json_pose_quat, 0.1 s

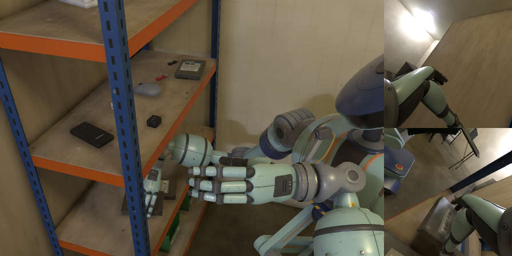R 427 -514 61, 26 -17 -95, 46 89 -3, 96, tips 5 -4 124, 23 125 114, 2 109 127, -17 108 121. L 468 15 636, 59 -79 -16, -77 -49 -41, 96, tips 15 12 123, 21 -106 124, 4 -106 125, -13 -107 122. Camera 706 427 1037, -36 -74 -56, -90 44 -1
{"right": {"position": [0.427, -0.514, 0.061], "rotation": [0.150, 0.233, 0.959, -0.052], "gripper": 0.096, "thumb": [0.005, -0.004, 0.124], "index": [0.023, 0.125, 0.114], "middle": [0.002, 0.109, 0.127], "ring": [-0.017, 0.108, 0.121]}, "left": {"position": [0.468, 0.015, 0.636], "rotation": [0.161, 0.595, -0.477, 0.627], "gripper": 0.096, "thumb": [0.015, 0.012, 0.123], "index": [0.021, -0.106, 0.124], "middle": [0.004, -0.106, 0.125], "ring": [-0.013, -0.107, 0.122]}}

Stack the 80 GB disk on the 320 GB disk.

{"right": {"position": [0.399, -0.542, 0.062], "rotation": [0.149, 0.237, 0.959, -0.053], "gripper": 0.091, "thumb": [0.000, 0.023, 0.125], "index": [0.023, 0.127, 0.114], "middle": [0.004, 0.095, 0.129], "ring": [-0.017, 0.091, 0.125]}, "left": {"position": [0.468, 0.016, 0.636]}}
